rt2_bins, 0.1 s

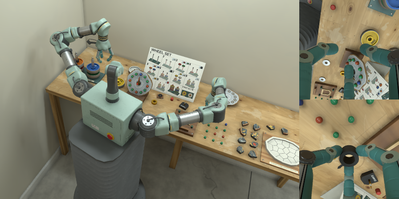R 572 -386 106, 0 0 -100, -46 89 0, 26, tips 0 -21 146, 18 11 146, -19 10 146. L 356 332 311, 0 0 -100, 50 87 0, 42, tips 0 29 146, 25 -15 147, -25 -15 147. Base. Camera -772 -625 1409, 64 33 -70, 54 -84 10

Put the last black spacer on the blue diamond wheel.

0 132 145 137 128 129 134 234 128 128 128 128 128 128 128 128 128 128 128 128 128 128 128 181 128 128 128 128 128 128 128 128 128 128 128 128
